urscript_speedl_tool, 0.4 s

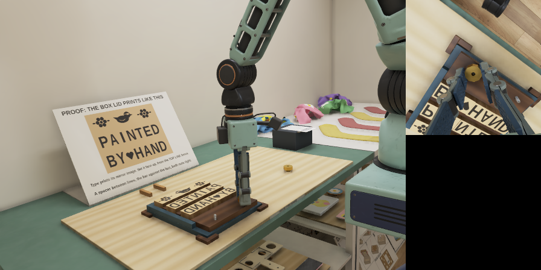R 69 321 747, 0 100 0, 9 0 -100, 25. Base. Camera 379, -2 22 97, 100 8 0

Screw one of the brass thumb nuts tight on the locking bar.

speedl(in_tool([0.000, 0.000, 0.000, 0.00, 0.00, 0.00]), a=5)
rq_move(189)
set_base([0.000, 0.000, 0.000])
